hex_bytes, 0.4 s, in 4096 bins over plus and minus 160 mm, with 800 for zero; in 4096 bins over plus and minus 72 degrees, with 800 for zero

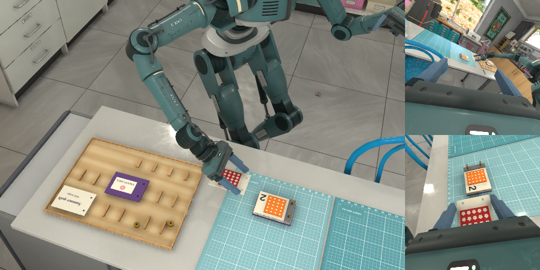R 118 1067 794, 73 62 -29, -34 -3 -94, 79. L 623 849 1210, -61 7 -79, -77 -32 56, 110. Base. Camera 1136, 0 74 67, 100 0 0

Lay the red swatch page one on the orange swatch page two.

A908B1B928207F181A581800800800800800800000800800800
